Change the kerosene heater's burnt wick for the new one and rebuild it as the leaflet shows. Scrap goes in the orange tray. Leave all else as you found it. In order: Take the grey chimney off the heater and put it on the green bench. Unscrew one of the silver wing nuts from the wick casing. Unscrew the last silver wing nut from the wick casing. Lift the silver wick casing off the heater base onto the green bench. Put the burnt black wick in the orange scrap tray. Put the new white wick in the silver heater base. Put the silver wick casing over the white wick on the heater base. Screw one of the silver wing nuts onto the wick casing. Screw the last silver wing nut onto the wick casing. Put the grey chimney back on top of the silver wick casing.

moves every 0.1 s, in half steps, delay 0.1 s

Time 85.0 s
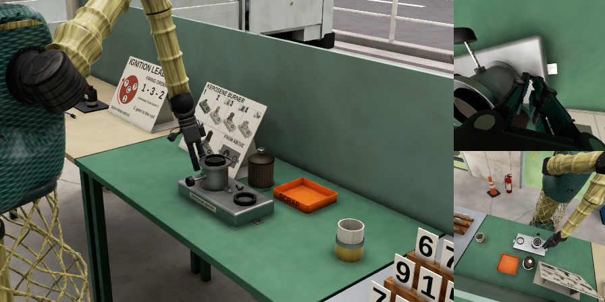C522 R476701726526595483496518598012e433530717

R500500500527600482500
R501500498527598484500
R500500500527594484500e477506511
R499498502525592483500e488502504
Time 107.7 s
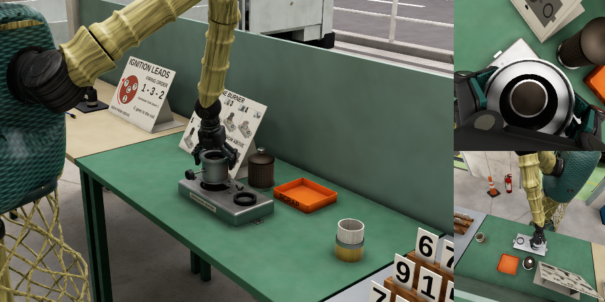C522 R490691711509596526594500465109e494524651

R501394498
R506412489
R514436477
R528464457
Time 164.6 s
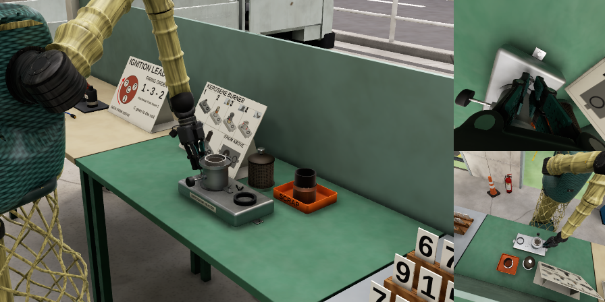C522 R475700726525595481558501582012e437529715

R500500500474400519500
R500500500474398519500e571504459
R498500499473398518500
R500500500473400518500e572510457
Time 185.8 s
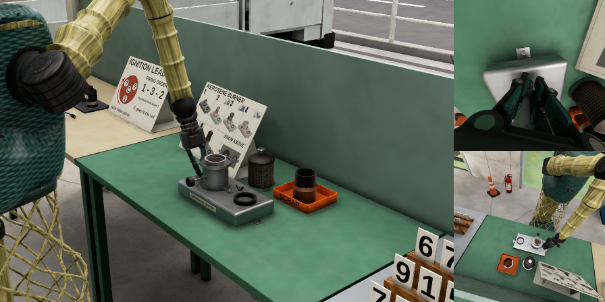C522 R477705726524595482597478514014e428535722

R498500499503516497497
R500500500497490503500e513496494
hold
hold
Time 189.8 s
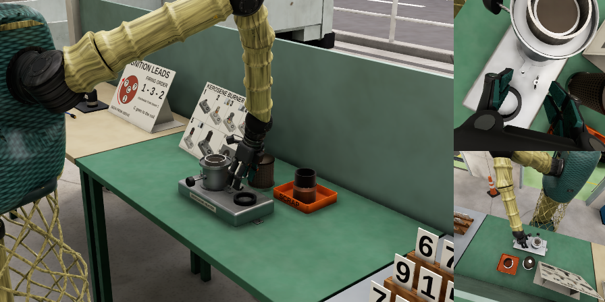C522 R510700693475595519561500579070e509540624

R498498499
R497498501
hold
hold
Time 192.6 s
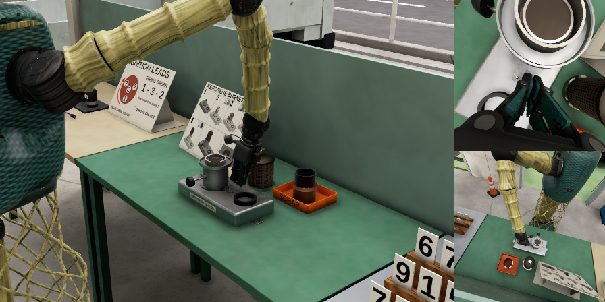C522 R507700695476595519561500579002e508539629

R472506484
R484512490
R492510497
hold
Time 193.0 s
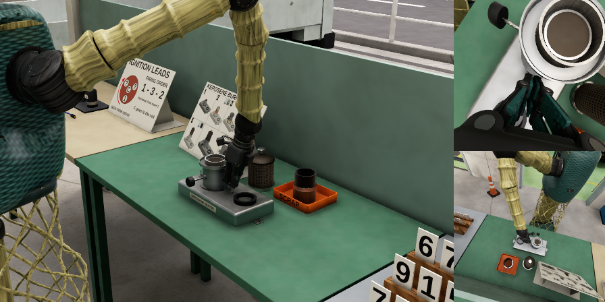C522 R502701693476595519561500579002e508538629

hold
R500498500
hold
hold
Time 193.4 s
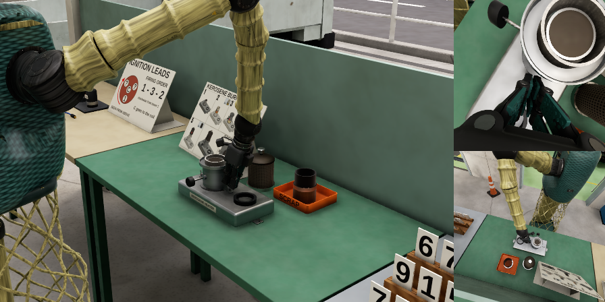C522 R502702692475595519561500579002e508539629

R500500500
R500500500
R500500500
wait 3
R497504501
R497506501
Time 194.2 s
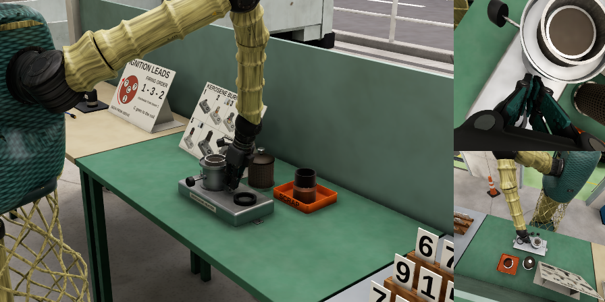C522 R503702692475595519561500579002e508539629

R499508502
R499510502
R497510501
R497508501
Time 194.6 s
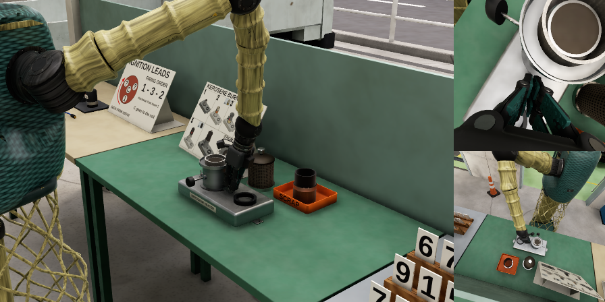C522 R503704692475595519561500579002e509540630

R499500502
hold
hold
hold
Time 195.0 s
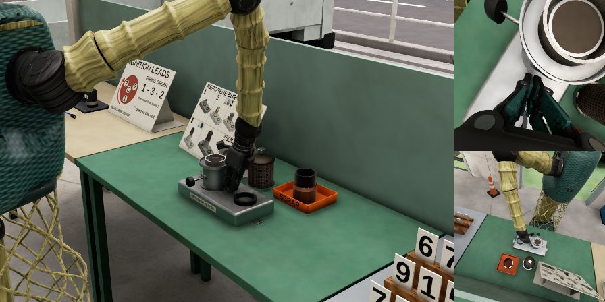C522 R503704692475595519561500579002e509540630

hold
hold
R497500501500500500514
R497500501500500500506
hold
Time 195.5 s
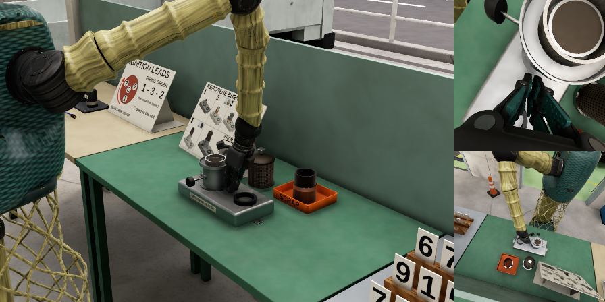C522 R502704693475595518561500579013e509540631

R500498500
hold
hold
hold
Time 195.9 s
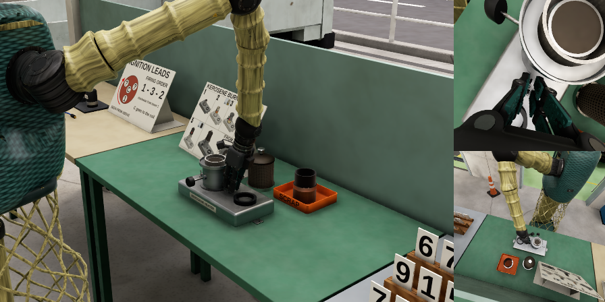C522 R503704693475595519561500579012e509540630

R497500501497510501500
R497500501494526504500
R497500501485558512500
R499500502477588517500
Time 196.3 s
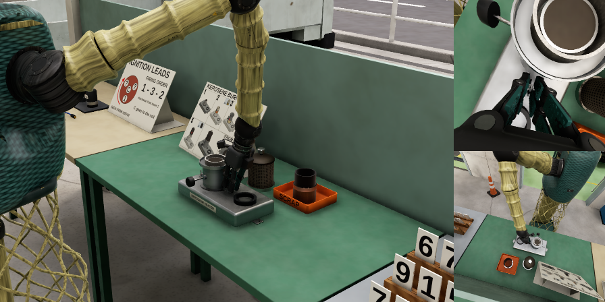C522 R502704693475595519571505570012e508540632

R499500502474602521500
R499498502474606521500e481484544
R500500500474606521500
R500500500474604521500
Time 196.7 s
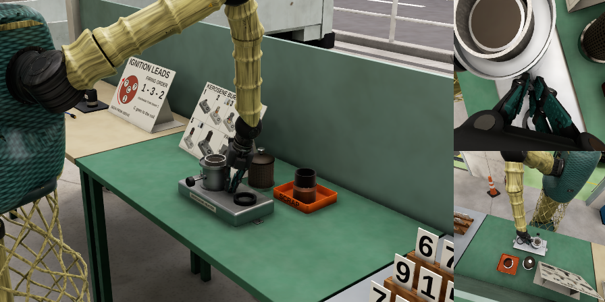C522 R502704693475595519596527489012e503536644

R498500499472604520500e476486551
R498500499472604520500
R498500499472604520500
R500498500474596519500
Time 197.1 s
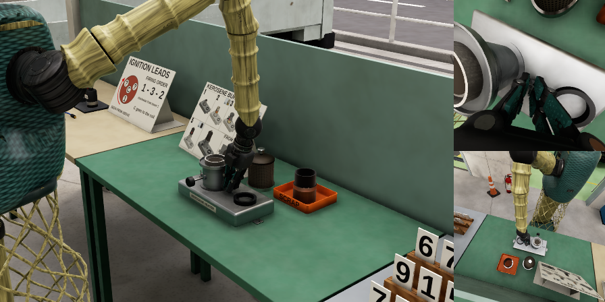C522 R502704693475595519562531427012e500534652

R503484499486554510500
R506472494497508501500e478474514
R505478493503492499500e485480507
R501492498e494494504
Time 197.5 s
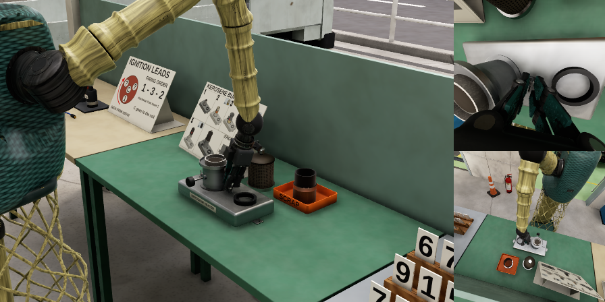C522 R503700692475595519534527410012e494530659

R499500502e499500502
Re499500502
hold
hold
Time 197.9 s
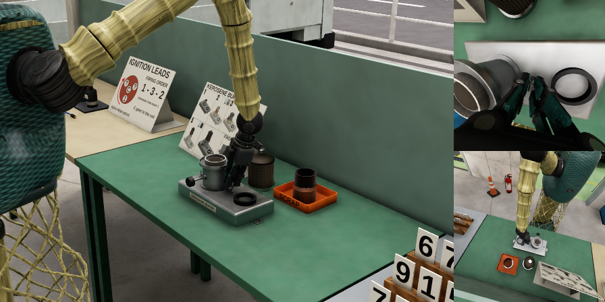C522 R503700692475595519535527410012e493529660

R497498501510458491500
R499500502521414482500
R500500500526398479500e532508439
R501500498526398481500
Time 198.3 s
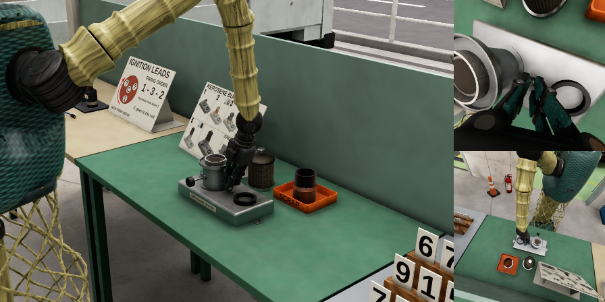C522 R503700692476595519576531442012e497530652

R500498500526400479500
R499498502526400479500
R497498501526400479500e523514445
R498498499526398481500
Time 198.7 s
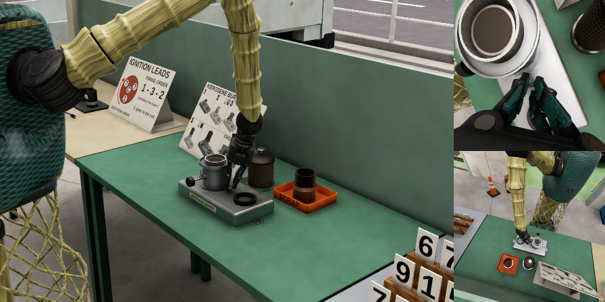C522 R503700692476595519597523507012e501532644

R500500500524398481500
R500500500524400479500e522520448
R497500501526400479500
R498498499526400481500
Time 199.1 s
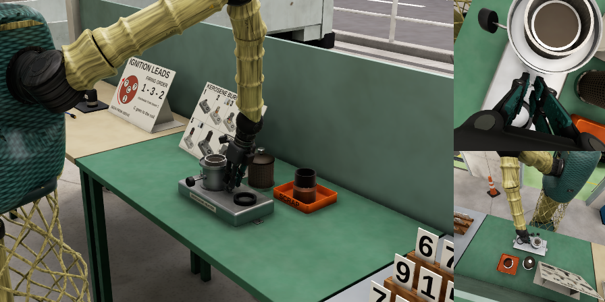C522 R503700692476595518566502575012e506535633

R498500499526400481500
R499500502526400479500
R500500500526398479500
R498498499526398479500e520542437
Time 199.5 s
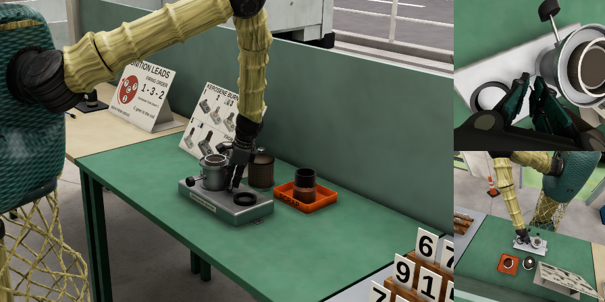C522 R503700692476595519495479598012e510541621

R498498499526400481500
R500500500526400481500
R499500502526400479500e515548439
R497500501526398479500
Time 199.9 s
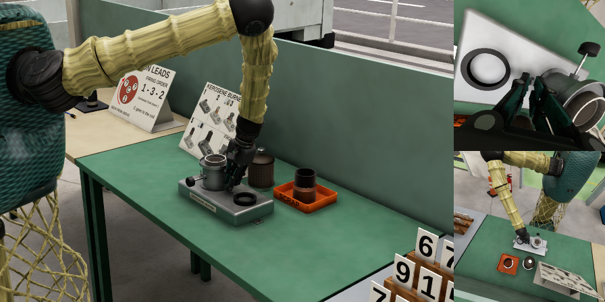C522 R504700692475595519421469554012e515552605

R497498501526398479500e510548446
R498498499526400479500
R498500499526400479500e507542456
R497500501526398479500
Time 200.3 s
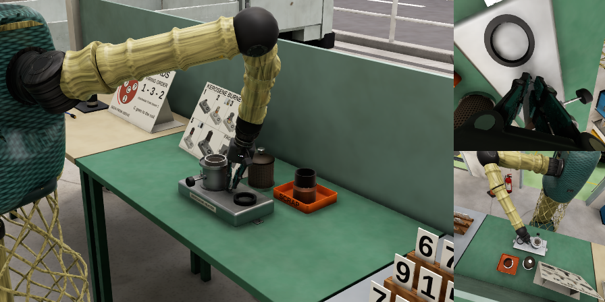C522 R503700692476595519403477488012e516560596

R499500502526398479500e504538470
R499500502526398479500
R498498499526400479500e501532473
R498498499526400481500
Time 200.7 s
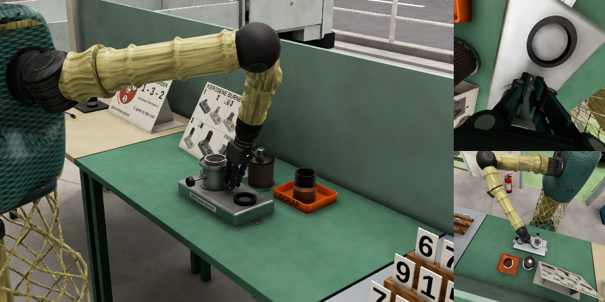C522 R504700692476595519438499422012e517567590

R497500501526398479500e501530479
R497500501526398479500
R498500499526398479500
R497502501524406481500e501520485
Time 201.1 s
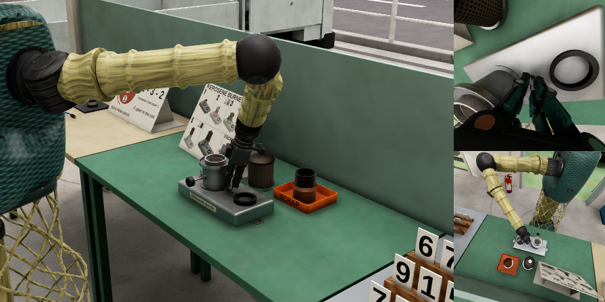C522 R503700692476595519519523405012e517574584

R494514504515440488500
R494526506
R494520506
hold
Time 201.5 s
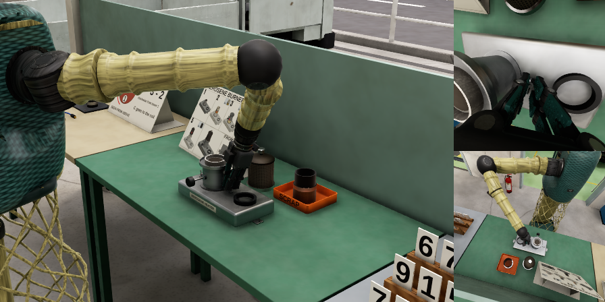C522 R503704693476595518545528415012e518577586

R498500499
hold
R498500499499506502500
R497498501490540509500
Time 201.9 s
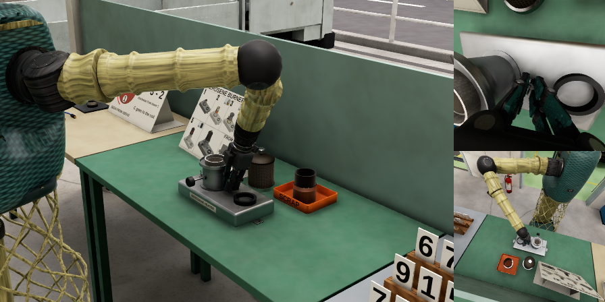C522 R502704693475595519543528414012e518577586

R499498502480578514500
R499498502475596517500e500482513
R498500499474600519500
R498500499474600521500
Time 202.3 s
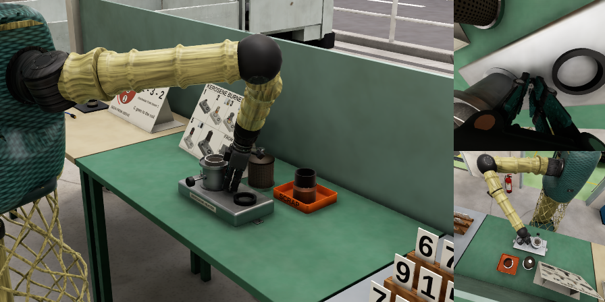C522 R502704693476595519478514403012e518573589

R500500500474600521500
R500500500474600521500e498474523
R498498499474602521500
R498498499474604521500e497468533
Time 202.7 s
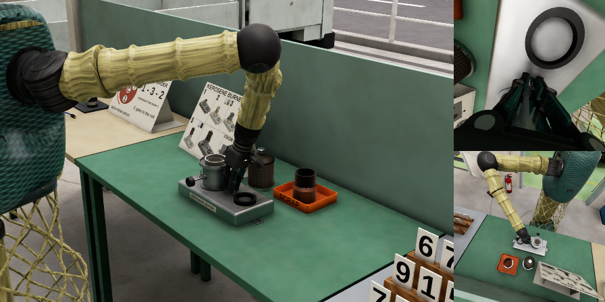C522 R502704693475595519418490444012e518567594

R499498502472604520500
R497498501472604520500e494460540
R497498501472604520500
R498498499474604521500
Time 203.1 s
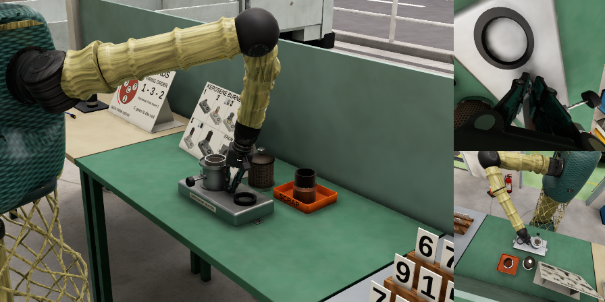C522 R502704693475595519406472521012e516559603

R500498500474604521500
R499498502472604520500e486456559
R499500502472604520500
R500500500474604521500
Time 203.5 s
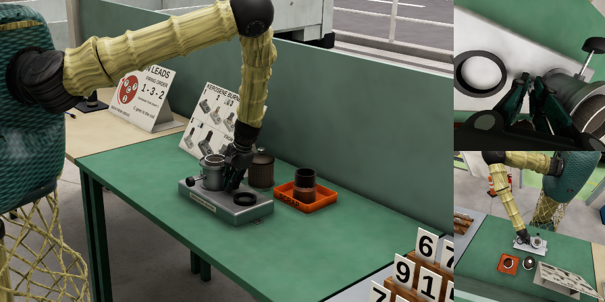C522 R502704693476595519446471579012e514551612

R500500500474604521500
R498500499472604520500
R498500499472604520500e482472557
R498500499474604521500
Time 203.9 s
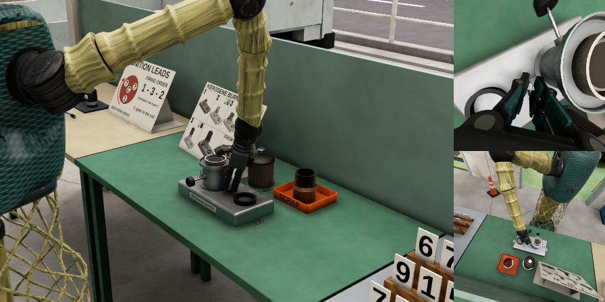C522 R502704693476595519531489594012e509541628

R500500500474604521500
R500500500474604521500
R497500501474604521500
R499498502474604521500
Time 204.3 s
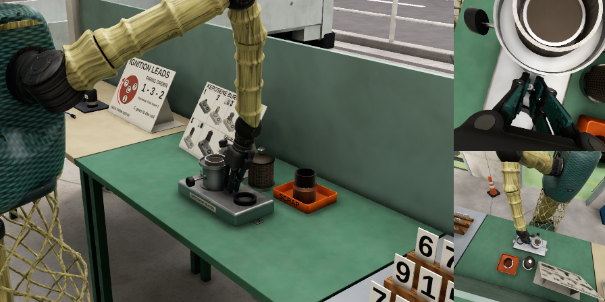C522 R502704692476595519584511553012e507538636

R499500502474602521500
R499500502474602521500e480488546
R500500500474604521500
R498500499474604521500
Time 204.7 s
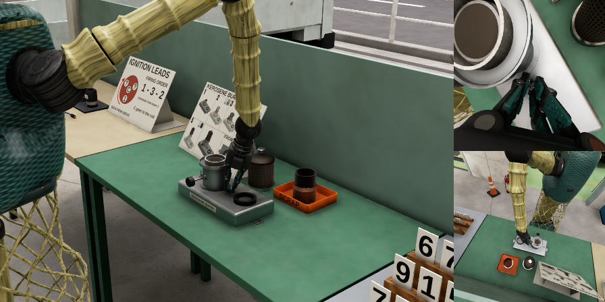C522 R502704693475595519593529476012e502535647

R498500499474602521500
R503488499481566512500
R506474496493518502500e483476505
R504474495501494498500e492480487
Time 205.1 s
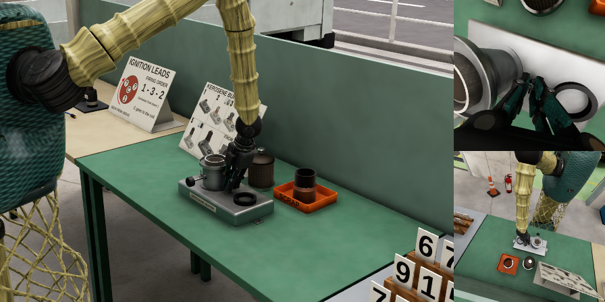C522 R503702692476595518560530426012e496531656

Re498494493
hold
hold
hold
